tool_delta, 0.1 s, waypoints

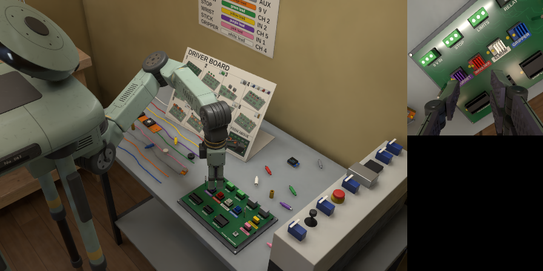R 32 890 871, 1 100 0, 6 0 -100, 36. Base. Camera 995, 0 63 77, 100 0 0

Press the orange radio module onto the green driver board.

R425388505500499403500 B500500500
